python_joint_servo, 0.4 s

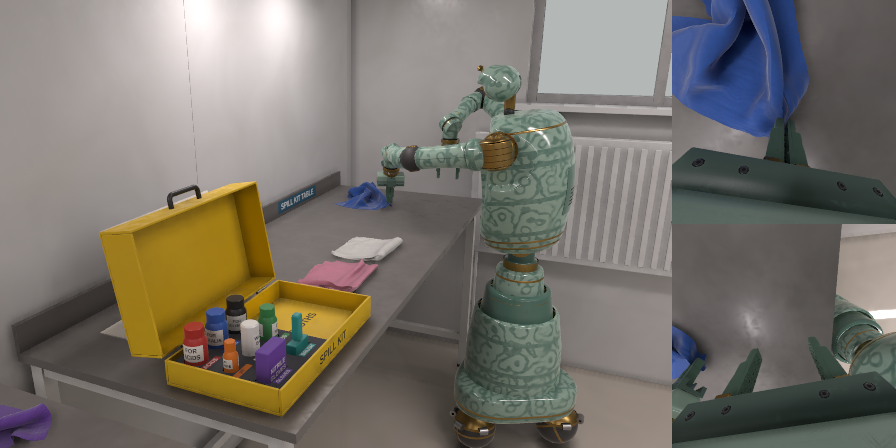R joints 134 48 -122 138 -103 83 -42, 344 -191 144, 0 1 -100, -99 -16 0, 65. L joints 90 -8 -91 52 107 -85 22, 567 -106 38, 11 -19 -98, -89 -45 -1, 3. Torso joints 289. Base. Camera -260 2138 667, 41 -86 -30, -90 -43 -1
right.servo_j([2.331, 0.844, -2.126, 2.409, -1.789, 1.456, -0.733])
right.gripper.move(0.065)
left.servo_j([1.563, -0.144, -1.596, 0.905, 1.865, -1.480, 0.377])
left.gripper.move(0.003)
torso.move(0.289)
base.move(0.000, 0.000, 0.000)

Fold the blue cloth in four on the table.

left.servo_j([1.656, -0.028, -1.593, 1.173, 1.968, -1.618, 0.531])
left.gripper.move(0.000)
